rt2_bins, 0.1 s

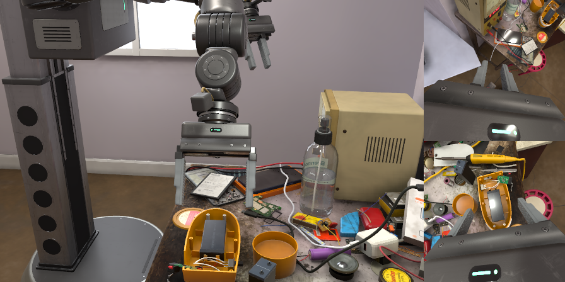R 475 -586 90, 3 -60 -80, -100 -4 0, 98. L 537 -141 218, 29 -54 -79, -88 -47 0, 30. Camera 538 -1134 412, -11 92 -38, 99 12 0

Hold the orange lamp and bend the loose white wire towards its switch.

0 128 128 128 128 128 128 29 128 128 128 128 128 128 186
